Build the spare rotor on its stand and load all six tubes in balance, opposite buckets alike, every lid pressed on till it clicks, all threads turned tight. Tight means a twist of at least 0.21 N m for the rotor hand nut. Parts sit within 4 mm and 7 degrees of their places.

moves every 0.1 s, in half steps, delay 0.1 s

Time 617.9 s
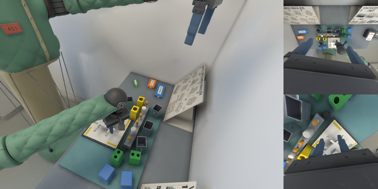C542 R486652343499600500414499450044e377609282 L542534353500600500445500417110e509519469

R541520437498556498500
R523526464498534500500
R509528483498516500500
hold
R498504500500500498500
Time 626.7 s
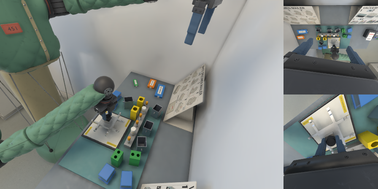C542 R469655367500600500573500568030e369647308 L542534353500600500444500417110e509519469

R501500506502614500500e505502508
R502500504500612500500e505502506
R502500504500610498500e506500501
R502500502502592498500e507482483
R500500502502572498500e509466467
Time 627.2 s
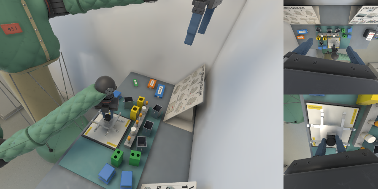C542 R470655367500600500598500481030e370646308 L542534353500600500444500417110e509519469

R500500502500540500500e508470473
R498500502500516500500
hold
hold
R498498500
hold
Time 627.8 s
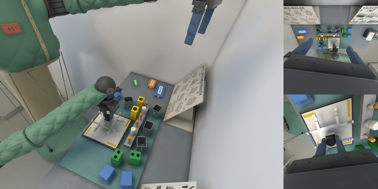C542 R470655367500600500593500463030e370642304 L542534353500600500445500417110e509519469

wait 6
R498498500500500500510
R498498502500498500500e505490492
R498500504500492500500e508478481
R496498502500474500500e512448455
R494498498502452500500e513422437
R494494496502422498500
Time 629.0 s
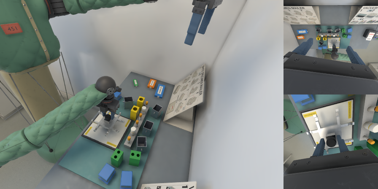C542 R470655368500600500597500475040e372633296 L542534353500600500445500417110e509519469

R494496496502398500500
R494496498500386500500
R496496496500384500500
R498498496500386500500
R498496496502386500500
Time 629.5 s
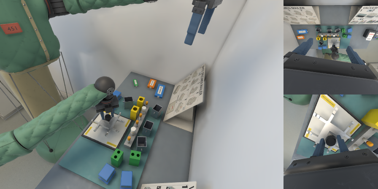C542 R470655367500600500585500553040e374620288 L542534353500600500445500417110e509519469

R498496498502386500500
R498496500500386500500
R498498500500384500500
R498496502500386500500
R498496500502388500500
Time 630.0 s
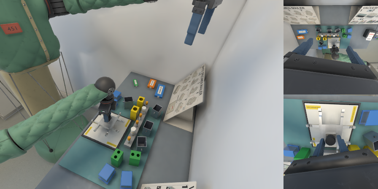C542 R470655366499600500489500599040e378605281 L542534353500600500444500417110e509519469

R496496500502386500500
R498498500500384500500
R498496500500384500500
R498496500500384500500
R496496500502386500500
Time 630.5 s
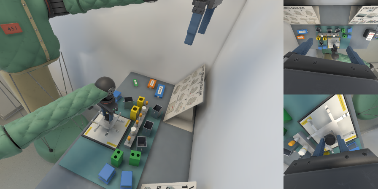C542 R470655366499600499410500544040e381594278 L542534353500600500445500417110e509519469

R498498502502386500500
R498498500500386500500
R498496500500386500500
R498496500500388500500
R498498500500386500500
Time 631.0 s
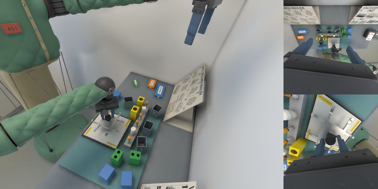C542 R470655366500600500416500446040e383585276 L542534353500600500445500417110e509519469

R498496500500386500500
R496496502500386500500
R496496502500388500500
R498498500500406500500
R498498500500430500500
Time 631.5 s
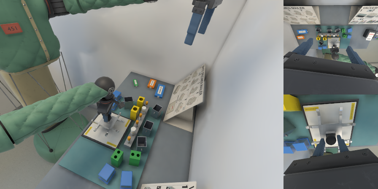C542 R470655366500600500499500400040e385578276 L542534353500600500445500417110e509519469

R498498500500460500500
R498496500500484500500
hold
hold
R496498500500502500487
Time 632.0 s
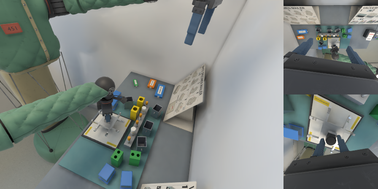C542 R470655366500600500524500403040e386576276 L542534353500600500445500417110e509519469

R496498500500508500500
R498498500500526500500
R498496500500548500500
R498498502500576500500
R498498502500600500500
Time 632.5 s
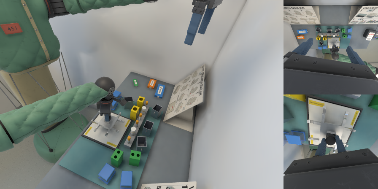C542 R470655366500600500491500400030e385579276 L542534353500600500445500417110e509519469

R498498502500608500496
R498498502500612498500
R498498502500612498500
R498498500500614500500
R498498500500612500500
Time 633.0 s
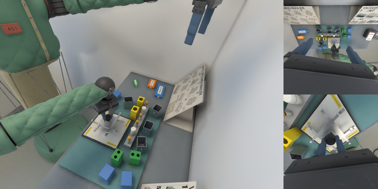C542 R470655366500600499412499452030e383587277 L542534353500600500445500417110e509519469

R498498500500608498500e495532508
R498498500500582498500
R496498500500556500500
R496498500500542500500
R496498500500538500500
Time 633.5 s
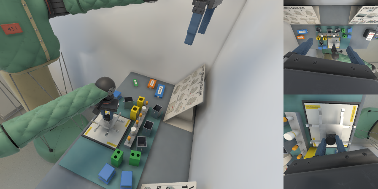C542 R470655366500600500401500517030e381593277 L542534353500600500445500417110e509519469

R496498500500538500500
R496496500500542500500
R496498500500566500500
R496498500500592500500
R496498500500608500500
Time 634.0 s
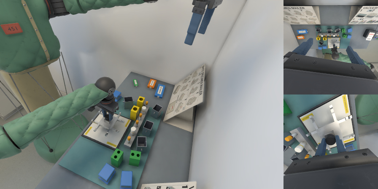C542 R470655366499600500423500564030e380598279 L542534353500600500445500417110e509519469

R496498502500614500500
R496498502500612500500
R496498502500612500500
R496498502500612500500
R496498502500612500500
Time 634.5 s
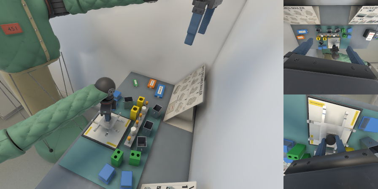C542 R470655366500600500511500599030e377608282 L542534353500600500444500417110e509519469

R496498502500614500500
R496498502500612500500
R496498502500612500500
R496498502500612500500
R496498504500612500500
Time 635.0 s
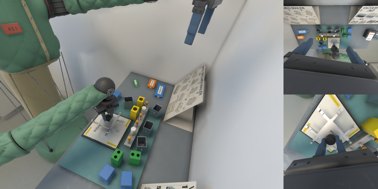C542 R470655366500600500590500543030e374621287 L542534353500600500445500417110e509519469

R496498504500604500500
R496498504500578500500e498526518
R496498504502544500500e504498500
R496498504502524500500e507482491
R496498502500520500500
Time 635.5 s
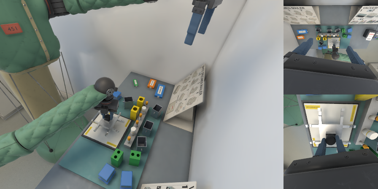C542 R470655366500600500599500487030e372626290 L542534353500600500444500417110e509519469

R496498502500520500500
R498498502500518500500
R498498504500512500500
hold
hold
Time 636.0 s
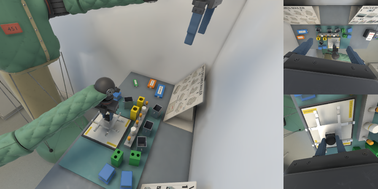C542 R470655366500600500596500472030e373626290 L542534353500600500444500417110e509519469

hold
R498498502500496500510
R498498502500490500509
R496498502500472500500
R498496502500450500500
R498496500500422500500
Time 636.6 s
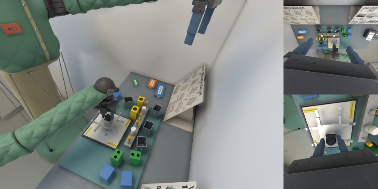C542 R470656366500600500598500481039e373625290 L542534353500600500445500417110e509519469

R498496500500400500500
R498496500500388500500
R498496500502384500500
R496498500502386500500
R496496500500384500500
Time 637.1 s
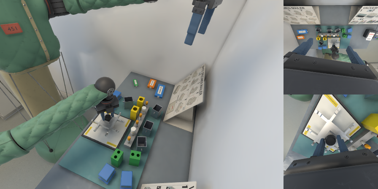C542 R470655366500600500572500569039e376611283 L542534353500600500445500417110e509519469

R498496502500386500500
R498496500500388500500
R498498500502386500500
R496496500500384500500
R496496500500386500500
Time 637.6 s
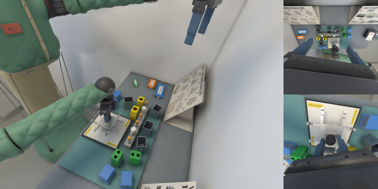C542 R470656366499600500480500598039e379600279 L542534353500600500445500417110e509519469

R498496500500384500500
R498496500502384500500
R498498502502386500500
R498496500500384500500
R498496500500386500500
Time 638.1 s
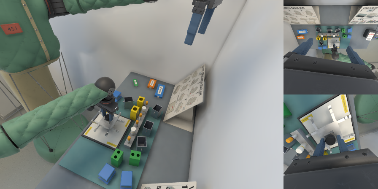C542 R470655366499600500410500543039e381592277 L542534353500600500445500417110e509519469

R498496500500386500500
R498498502500386500500
R498498500500384500500
R498496500500388500500
R498496500500386500500
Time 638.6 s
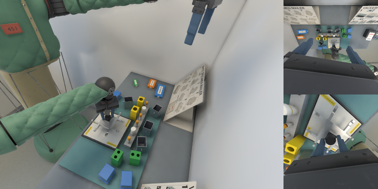C542 R470655366500600499422500438039e384582276 L542534353500600500445500417110e509519469

R496498502500386500500e512472501
R496498500500386500500
R498496500500388500500
R498496500500406500500
R498498500500430500500
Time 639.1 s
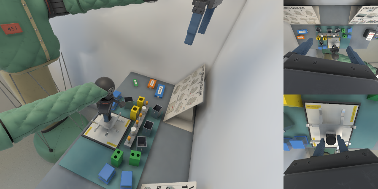C542 R470655366501600500509500400039e386574276 L542534353500600500445500417110e509519469

R498496500500460500500
R498496500500484500500
R496498500
hold
hold
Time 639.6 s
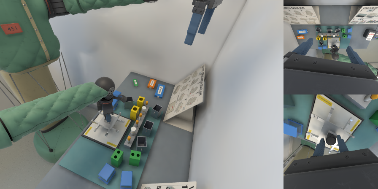C542 R470655366501600500534500406039e386573275 L542534353500600500445500417110e509519469

hold
R498498500500502500487
R498498500500508500500
R498496500500526500500
R496496502500548500500
R496496502500578500500
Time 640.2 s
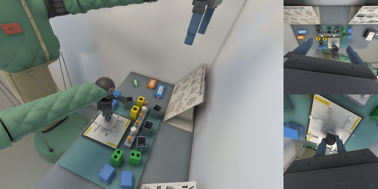C542 R470655366500600500522500402031e386573275 L542534353500600500445500417110e509519469

R498496502500600500500
R498496502500614500500
R498496502502614500500e496530504
R498496502500616498500
R496496502500608498500
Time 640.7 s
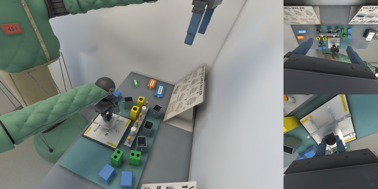C542 R470655366500600499429499430030e385581276 L542534353500600500445500417110e509519469

R496498502500584500500
R496496502502556500500
R498496502502542500500
R498496502500538500500
R496496502500536500500
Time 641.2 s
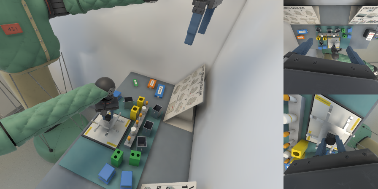C542 R470655366500600499403500477030e383585276 L542534353500600500445500417110e509519469

R496496502500542500500
R496496500500568500500
R496496502500596500500
R496496502500610500500
R496498502500612500500
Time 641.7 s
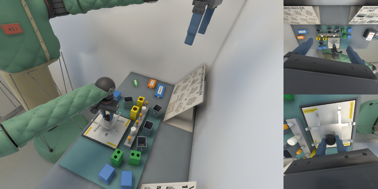C542 R470656366500600499410500543030e382591277 L542534353500600500445500417110e509519469

R496498502500612500500
R496498502500614500500
R496498502500616498500
R496498502500614498500
R496498502500616500500
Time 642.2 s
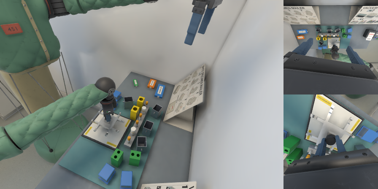C542 R470656366500600500487500599030e379602280 L542534353500600500445500417110e509519469

R496498502500616500500
R496498502502614500500
R496498502502616500500
R496498502500616500500
R496498502500616500500
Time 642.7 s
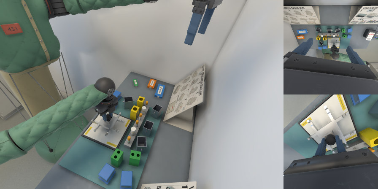C542 R470656366500600500578500562030e376613284 L542534353500600500445500417110e509519469

R496498502500614500500
R496498502500612500500e492546527
R496498502500594500500
R496498502502570500500
R496498502502540500500
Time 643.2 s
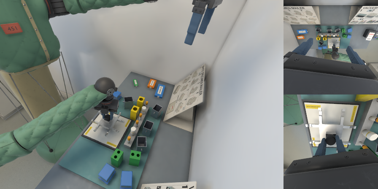C542 R470656366500600500599500486030e373622289 L542534353500600500444500417110e509519469

hold
R496498502500502500500
hold
R498498500500500500500
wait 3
R496498502500496500510
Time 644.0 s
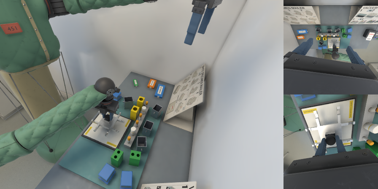C542 R470656366500600500596500473030e373625290 L542534353500600500445500417110e509519469

R496498502500492500509
R496498502500474500500
R498496502500450500500
R498494502500420500500
R498498500500400500500
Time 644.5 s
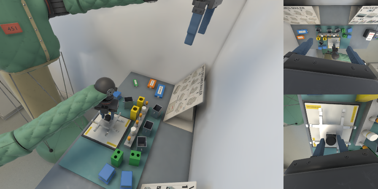C542 R470656367500600500600500507039e374621288 L542534353500600500445500417110e509519469

R498498498500388500500
R498496500502386500500
R496496502502386500500
R496496500500384500500
R498496500500384498500
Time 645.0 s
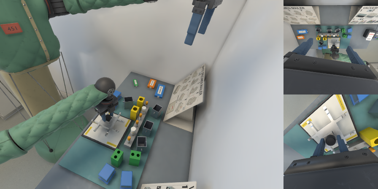C542 R470656366499600500557500582039e376611283 L542534353500600500445500417110e509519469

R498496500500386500500
R496498500500386500500
R498496500502384500500
R498496500502384500500
R498496500500386500500
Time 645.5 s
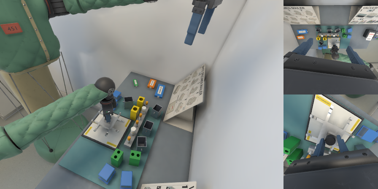C542 R470656366500600500460500592039e379599279 L542534353500600500445500417110e509519469

R498496500500386500500
R498498500500386500500
R498498500500386500500
R498496500500386500500
R496496502500384500500
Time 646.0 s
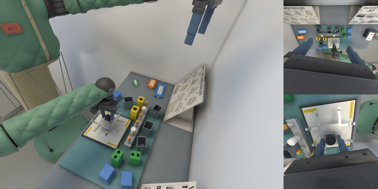C542 R470656366500600499400500504039e382588277 L542534353500600500445500417110e509519469

R498496502500386500500
R498498500500384500500
R498498500500386500500
R496496500500386500500
R498496500500386500500
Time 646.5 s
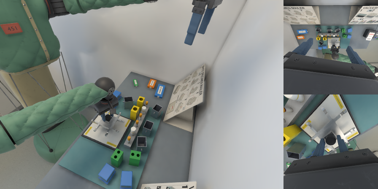C542 R470656366500600499435500424039e384581276 L542534353500600500445500417110e509519469

R498496500500384502500
R498498500500388502500
R498496500500404500500e512476503
R496498500500426500500
R498496500500458500500
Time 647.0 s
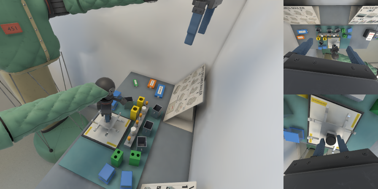C542 R470655366500600500528500404039e387572276 L542534353500600500445500417110e509519469

hold
hold
hold
R498496502500502500487
R498496502500508500500
R496498500500526500500
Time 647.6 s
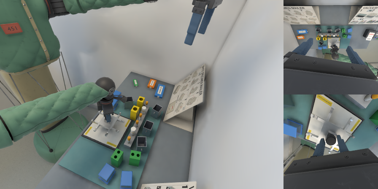C542 R470656366500600500533500406031e387572276 L542534353500600500445500417110e509519469

R496498502500548498500
R496498502500580498500
R496498502500602500500
R496498502502612500500
R496498502502616500500
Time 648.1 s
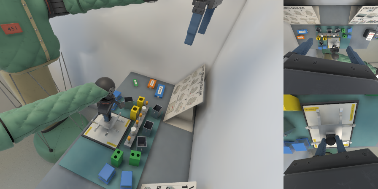C542 R470656366500600499473499404031e386576276 L542534353500600500445500417110e509519469

R496498502502614500500
R496498502500616500500
R496498502500616500500
R496498502500614500500
R498498502500616500500e494534505
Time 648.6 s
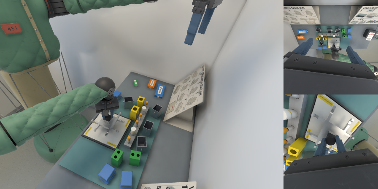C542 R470656366500600499404500471030e383584276 L542534353500600500445500417110e509519469

R498498502500618500500
R498498502500616498500
R496498502500618498500
R496498502502618498500
R496498502502616500500
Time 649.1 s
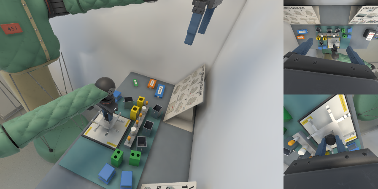C542 R470656366500600500433500574030e380595278 L542534353500600500445500417110e509519469

R496498502500616500500
R498498502500614500500
R498498502500616500500
R498498502500616500500
R498498502500616500500
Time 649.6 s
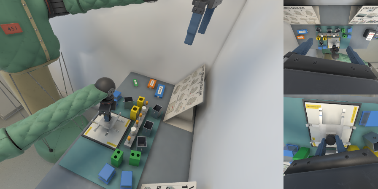C542 R470656366499600500527500596030e378606281 L542534353500600500445500417110e509519469

R498498502500612500500
R498498502500584498500
R498498502500556498500
R496498502500542500500
R496498502502538500500
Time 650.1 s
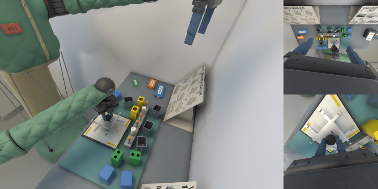C542 R470656366500600500582500557030e375614284 L542534353500600500445500417110e509519469

R498498502502538500500
R498498502500544500500
R498498502500568500500
R498498502500592500500e494538522
R498498502500592500500
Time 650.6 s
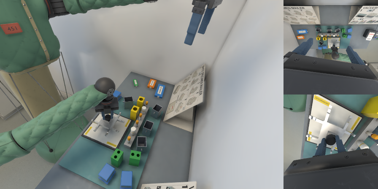C542 R470656366500600500600500507030e374620287 L542534353500600500444500417110e509519469

R496498502500572500500
R496498502500540500500
hold
hold
hold
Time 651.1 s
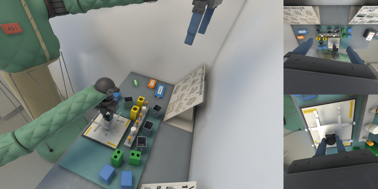C542 R470656366500600500597500474030e373624290 L542534353500600500445500417110e509519469

R498498502500498500510
R498498502500494500509
R498498502502474500500
R496498500502450500500
R496498500500420498500
R498496500500400498500
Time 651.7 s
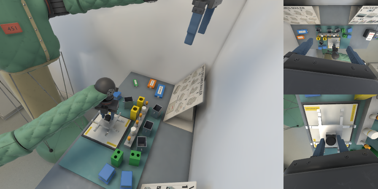C542 R470656367500600501600500498039e374620287 L542534353500600500445500417110e509519469

R498496498500388500500
R498496498500384500500
R498496500500384500500
R498496502500386500500
R496496502500386500500
